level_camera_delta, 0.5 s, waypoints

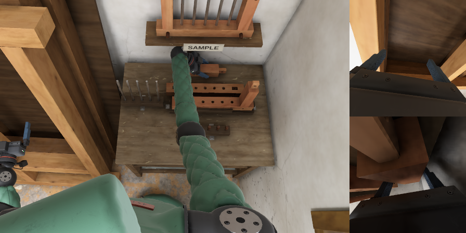R 180 1238 751, 74 67 -2, 2 0 100, 78. L -648 967 322, -10 7 99, -100 0 -10, 110. Base. Camera 1271, 0 94 35, 100 0 0

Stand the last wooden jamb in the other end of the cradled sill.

R500496500500499500468 L500500500500500500500 B500500500
